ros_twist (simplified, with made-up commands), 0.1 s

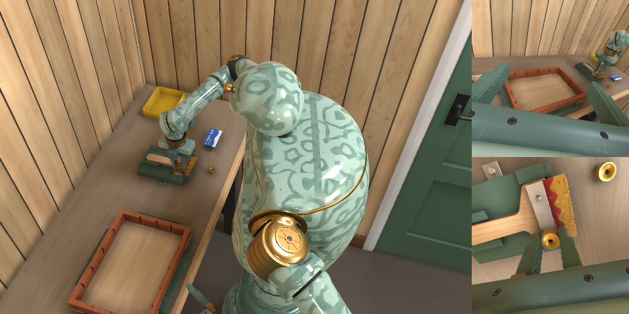R 350 -289 917, 0 -1 -100, -96 27 0, 24. L 272 298 1129, 67 -72 -15, -73 -68 3, 110. Base. Camera 102 727 2138, 4 -66 -75, -100 -6 1

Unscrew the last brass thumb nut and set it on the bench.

right_twist: {linear: {x: 0.003, y: -0.001, z: -0.003}, angular: {x: 0.03, y: 0.03, z: 2.08}}
right_gripper: {position: 0.000}
left_twist: {linear: {x: 0.000, y: 0.000, z: 0.000}, angular: {x: 0.00, y: 0.00, z: 0.00}}
left_gripper: {position: 0.110}
cmd_vel: {linear: {x: 0.000, y: 0.000}, angular: {z: 0.00}}
